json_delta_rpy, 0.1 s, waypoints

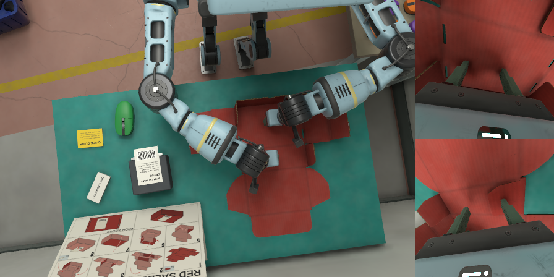R 627 -13 834, 2 33 -94, -3 -94 -33, 70. L 509 55 815, 1 0 -100, -3 -100 0, 71. Base. Camera 603 -208 1869, -6 2 -100, 13 99 1

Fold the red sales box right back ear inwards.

{"right": {"position": {"x": 1.3, "y": 1.8, "z": -3.8}, "rotation": {"roll": 0.6, "pitch": 0.2, "yaw": 0.0}, "grip": 0.63}, "left": {"position": {"x": 0.1, "y": 0.2, "z": -15.0}, "rotation": {"roll": 0.6, "pitch": 0.4, "yaw": 0.0}}, "base": {"forward": 0.1, "left": 0.1, "turn_left": 0.0}}
